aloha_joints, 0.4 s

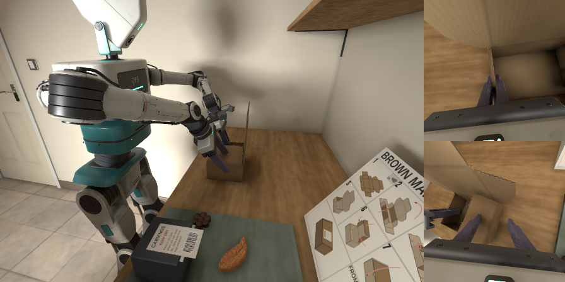R joints 102 42 -115 114 -109 40 78, 507 -68 107, 39 41 -82, 16 -91 -38, 77. L joints 81 42 -98 111 57 -73 -106, 503 162 40, 38 -1 -93, -2 -100 0, 9. Torso joints 391. Base. Camera 581 -743 493, -17 90 -41, 98 18 -1
[1.417, 0.736, -1.703, 1.943, 1.000, -1.277, -1.845, 0.07, 1.786, 0.726, -2.015, 1.990, -1.903, 0.702, 1.354, 0.60, 0.391, 0.000, 0.000, 0.000]

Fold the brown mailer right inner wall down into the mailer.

[1.418, 0.733, -1.701, 1.942, 1.000, -1.280, -1.838, 0.05, 1.745, 0.438, -2.027, 1.902, -2.032, 0.923, 1.642, 0.42, 0.391, 0.000, 0.000, 0.000]
